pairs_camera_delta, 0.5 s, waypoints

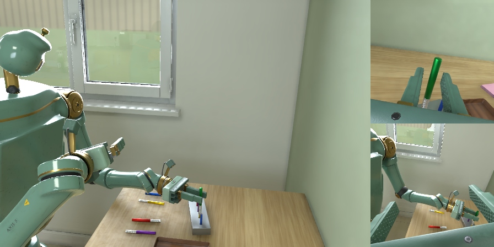R -212 64 820, 7 -19 98, 95 -29 -12, 110. L 53 248 1142, 90 20 -39, -43 26 -86, 28. Camera 695, 3 -95 -31

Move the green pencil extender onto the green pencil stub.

R: position x=+0 y=+0 z=+0 | L: position x=+2 y=+0 z=-1 grip=-28
